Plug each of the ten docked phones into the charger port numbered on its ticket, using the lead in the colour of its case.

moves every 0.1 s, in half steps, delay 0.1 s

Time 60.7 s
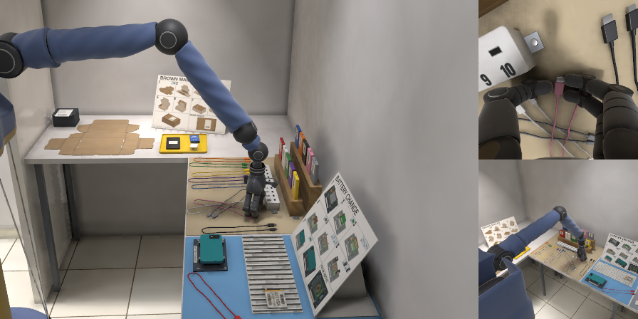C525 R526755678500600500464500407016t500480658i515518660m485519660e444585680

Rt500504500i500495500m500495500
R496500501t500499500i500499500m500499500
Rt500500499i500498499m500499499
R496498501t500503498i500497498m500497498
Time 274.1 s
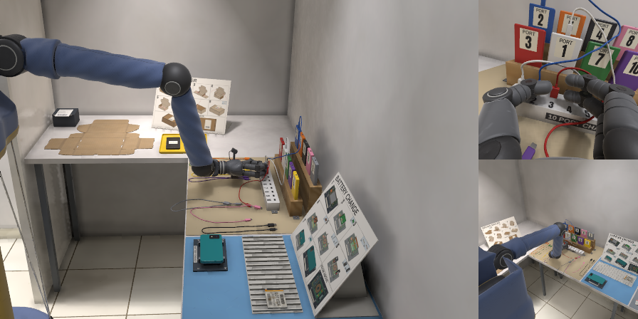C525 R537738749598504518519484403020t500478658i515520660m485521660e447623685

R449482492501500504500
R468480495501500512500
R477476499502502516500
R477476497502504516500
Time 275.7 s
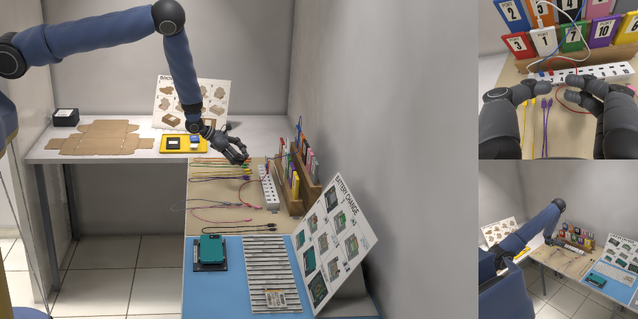C525 R516721739581559509494523403020t500478658i515520660m485521660e443568680

R507496445565568540500
R508496449564574534500
R507496453560578527500
R506496455559580521500
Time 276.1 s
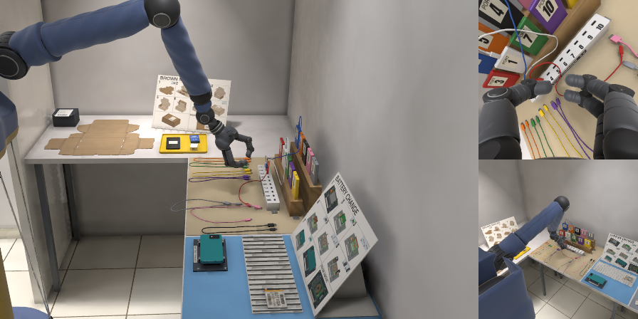C525 R517721727565576503440553440020t500478658i515520660m485521660e440560670

R504500458558582517500
R504502458557584513500e502526458
R505510462554586512500
R505520470554586510500
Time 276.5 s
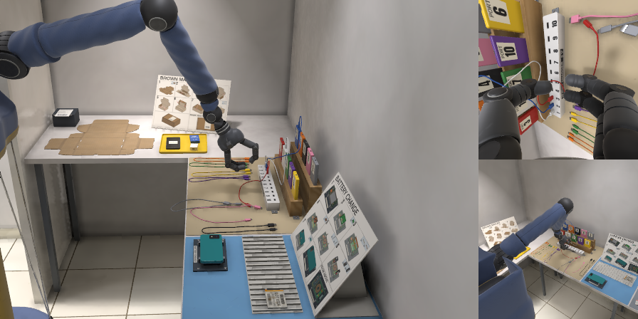C525 R518722719557582501418557503020t500478658i515520660m485521660e439561659

R505528476553586506500
R504532485550588504500
R502536491550588504500
R501540496549588500500e513558495
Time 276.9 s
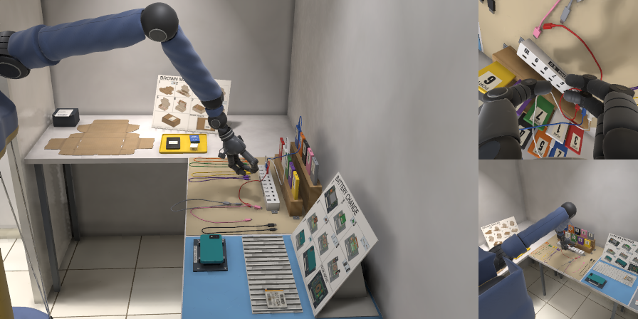C525 R520730714551586499447532578020t500478658i515520660m485521660e440568654

R503544495549584498500
R504554499533556500500
R504564499513522501500
R502546500502504500500
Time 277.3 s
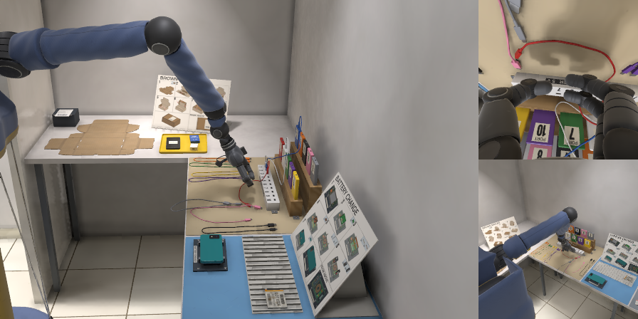C525 R521742714549587499493505600020t500478658i515520660m485521660e442578653

R498516500
hold
hold
hold
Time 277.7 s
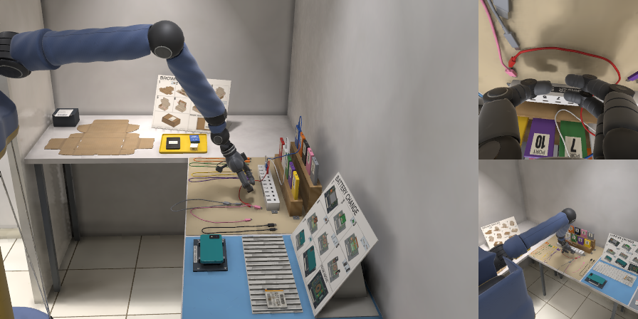C525 R521746714550587499493505600020t500478658i515520660m485521660e443582657

hold
R500504500
R502518501502500500500
R502528501
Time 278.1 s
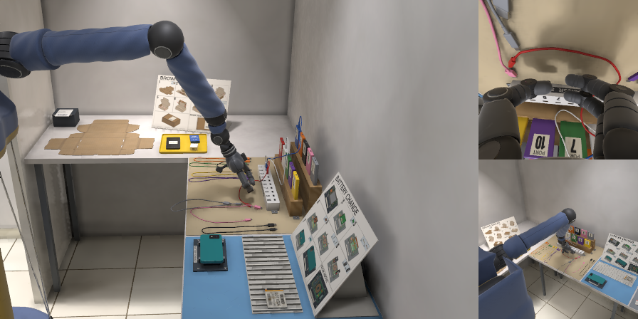C525 R522747714550587499493505600020t500478658i515520660m485521660e444582657

R500526498
R498518499
R498512499
R498508499
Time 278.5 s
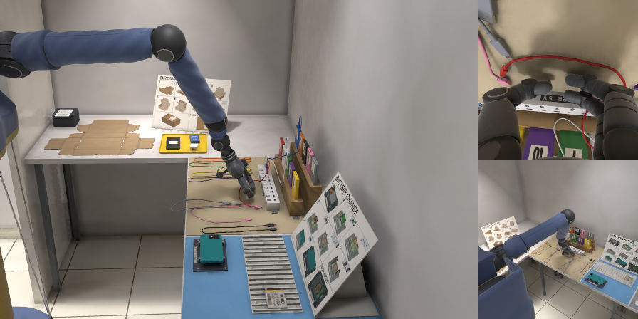C525 R522753714550587499493505600020t500478658i515520660m485521660e445586661

R497504497
hold
R497502497i500501502
Ri500502502
Ri500502503
hold
